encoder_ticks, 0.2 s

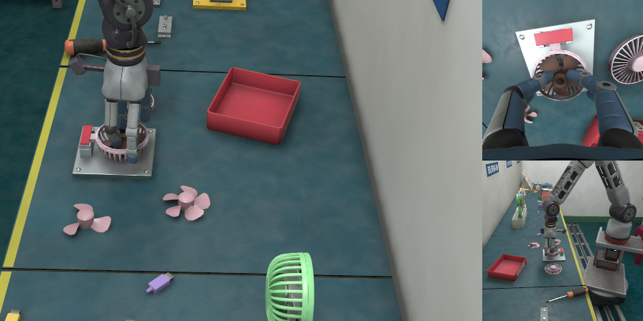R joints 51 30 116 -1 34 -67, 605 -377 49, -1 0 -100, 96 29 -1, 17, tips 17 -20 146, 18 13 145, -18 49 146, -18 -59 147. Torso joints 364. Base. Camera -259 -864 839, 72 24 -65, 36 -93 6
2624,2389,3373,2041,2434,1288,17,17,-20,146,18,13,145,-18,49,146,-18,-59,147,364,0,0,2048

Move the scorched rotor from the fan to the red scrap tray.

2631,2385,3378,2049,2430,1365,2,18,-3,139,17,4,142,-18,50,146,-18,-59,147,364,0,0,2048
